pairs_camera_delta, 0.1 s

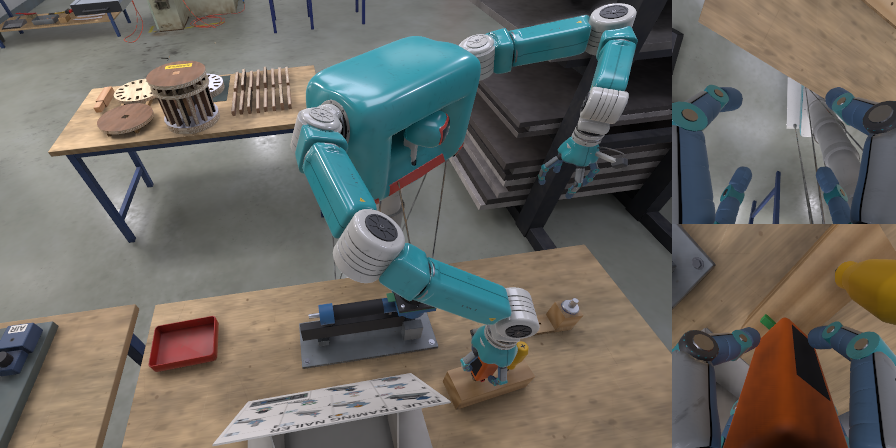R 322 303 791, 5 69 73, 25 69 -67, 53, tips 0 -33 123, 33 0 123, 0 33 123, -33 0 123. L 590 -112 940, 5 68 73, -11 73 -67, 85, tips 0 50 124, 49 0 123, 0 -49 123, -49 0 123. Base. Camera 962, -5 -68 -73

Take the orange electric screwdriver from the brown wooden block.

R: position x=+0 y=+0 z=+0 grip=-8 thumb thumb_x=+0 thumb_y=+4 thumb_z=+0 index index_x=-4 index_y=+0 index_z=+0 middle middle_x=+0 middle_y=-4 middle_z=+0 ring ring_x=+4 ring_y=+0 ring_z=+0 | L: position x=+0 y=+0 z=+0 grip=+1 thumb thumb_x=+0 thumb_y=+0 thumb_z=+0 index index_x=+0 index_y=+0 index_z=+0 middle middle_x=+0 middle_y=+0 middle_z=+0 ring ring_x=+0 ring_y=+0 ring_z=+0 | base forward=+0 left=+0 turn_left=+0.0
